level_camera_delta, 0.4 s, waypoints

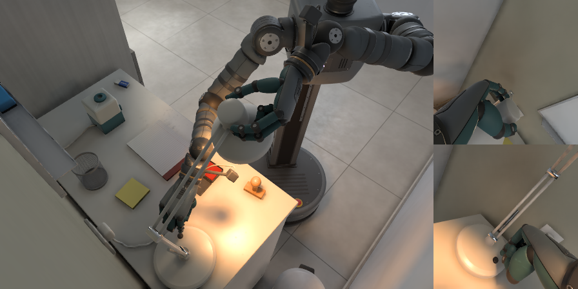R -118 812 311, -16 94 -31, -41 -35 -84, 0, tips 21 44 80, 18 48 125, 6 44 74, -10 40 66, -22 38 60. L 24 446 389, -94 35 -7, -15 -23 96, 53, tips 13 -9 124, 23 -77 125, 6 -77 126, -10 -43 56, -22 -42 51. Camera 877, -2 81 58, 100 3 0

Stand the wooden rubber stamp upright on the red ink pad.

R565473545502473500500t500501500i500500500m500500500r500500501l500500500 L503500499500500500514t502508500i500489500m500489499r500501504l500501503
